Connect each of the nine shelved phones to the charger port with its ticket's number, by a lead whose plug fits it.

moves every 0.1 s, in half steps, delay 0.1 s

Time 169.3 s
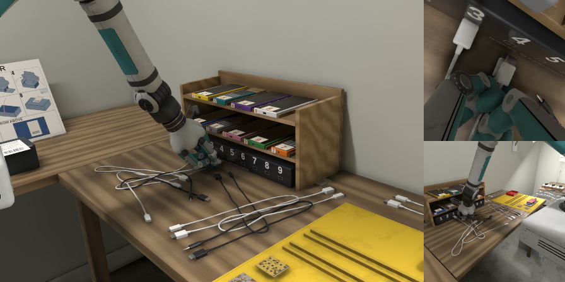C520 R489611514548585521525510404007t500492644i479507590m509512647r511503616l509491615e424472459

Rt500506496m498498499
Rt500506496m498497499
Rt500507496m499497499
Rt500508495
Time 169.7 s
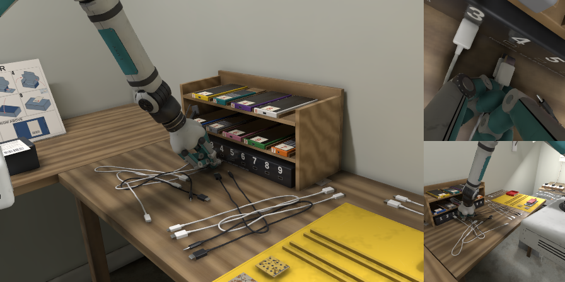C520 R489611514548585521525510404004t500495643i479507590m507511648r511503616l509492615e424472459

R499490497
R499482497t500506496
R499484497t500503498l502504496
Rt500499500
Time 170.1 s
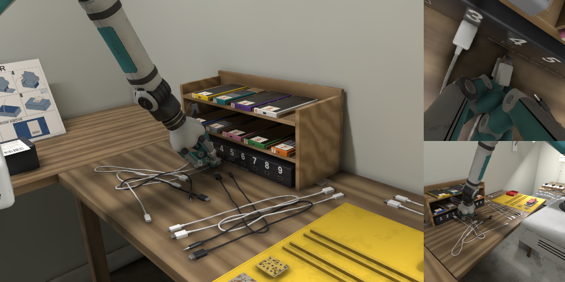C520 R489609514548585521525510404003t500497642i479507590m508511648r511503616l509492615e423470458

hold
hold
Rt500499500
R499500502498502495500
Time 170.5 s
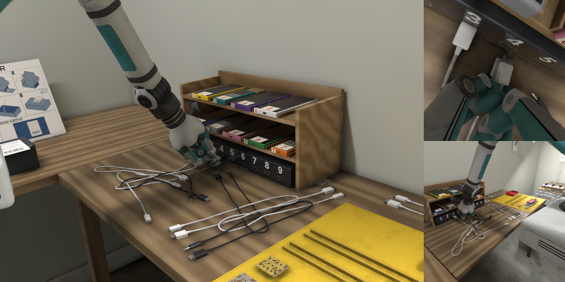C520 R489609514548585521525510404004t500495643i479507590m508511648r511503616l509492615e423470458

R498502508494506485500t500498500
R496504516489510478500t500499500
R495504518489510475500t500501499
R496504511491508479500t500503498
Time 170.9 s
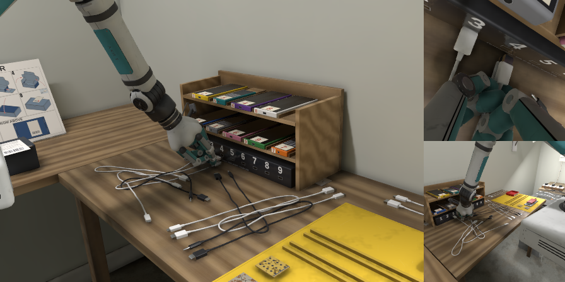C520 R489610516556581516522504402004t500493643i479507590m507510647r511503616l509492615e421473462

R500500504
R500498500
hold
hold
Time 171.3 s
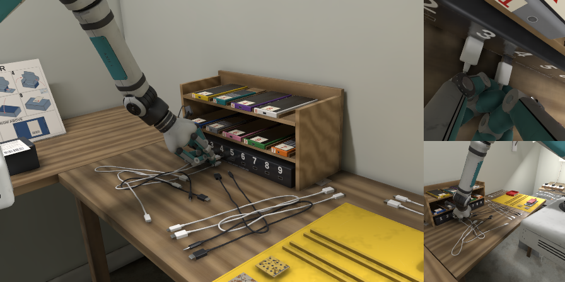C520 R489610518564576510518498402003t500494642i479507590m507510647r511503616l509492615e420476466

hold
R501496498
hold
R504496497
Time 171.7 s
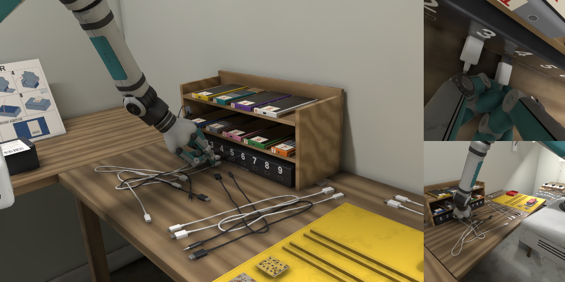C520 R489610518564576510518498402003t500494642i479507590m507510647r511503616l509492615e420476466

hold
R503498499
R502498501
R503498502
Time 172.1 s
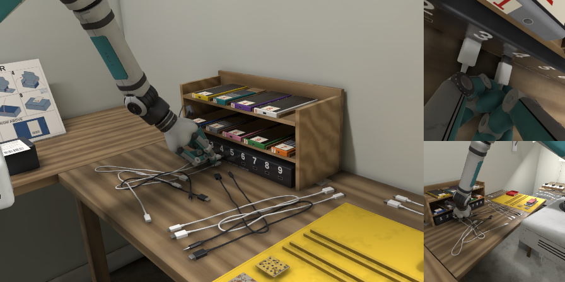C520 R490610518564576510518498402003t500495642i479507590m507510647r511503616l509492615e420476466

Rt500506497
R504500500498500499500t500508495
R506502501497500496500t500507496
R505502503496500495500t500504497
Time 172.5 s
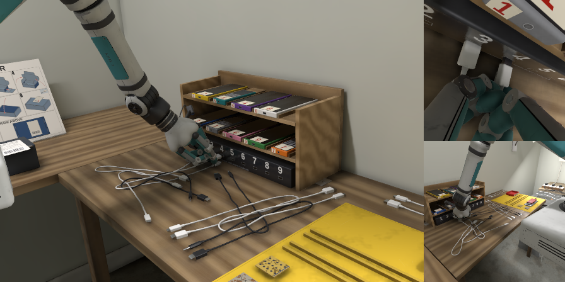C520 R490610518564576509518497402002t500498640i479507590m507512648r511503616l509492615e420477467

R504502505494500494500t500501499
R504498505492500493500t500499500
R505496507492500493500
R508496507494500494500
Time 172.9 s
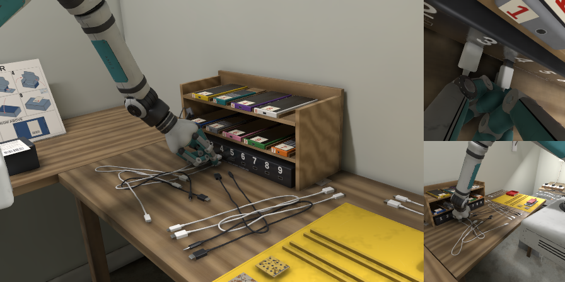C520 R490611519567574506518492402002t500498639i479507590m506512648r510503616l509492615e420478468

R509496505494500494500
hold
R510498503t500501499
hold
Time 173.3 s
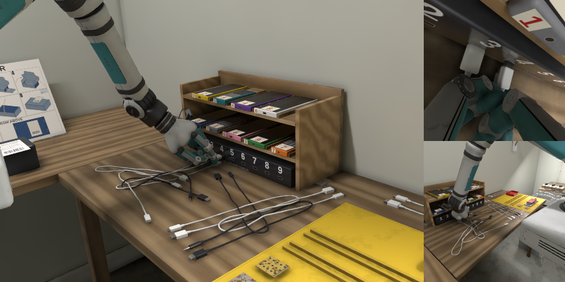C520 R491611519569572502517487402001t500499639i479507590m505513648r510503616l509492615e419480470

hold
R509494505497500496500t500502498r499493494l503506494
R510492506497500494500t500504497
R512494507495498493500t500505497
